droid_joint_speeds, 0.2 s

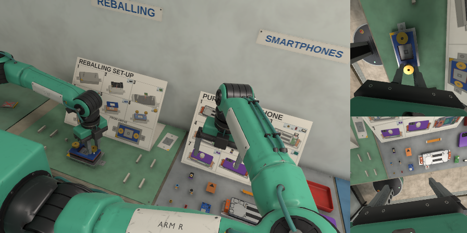R joints 9 114 -1 116 115 -87 23, 417 -489 256, 0 0 -100, 0 -100 0, 110. L joints 89 14 -94 110 -93 87 164, 451 -43 71, 0 0 -100, 93 -36 0, 26. Torso joints 610. Base. Camera -125 -486 793, 76 19 -61, 32 -94 11

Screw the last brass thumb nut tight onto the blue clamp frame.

[0.00, 0.00, 0.00, 0.00, 0.00, 0.00, 0.00, 0.00, -0.02, 0.00, -0.02, 0.00, -0.02, -0.01, 0.00, 0.86, 0.000, 0.000, 0.000, 0.00]
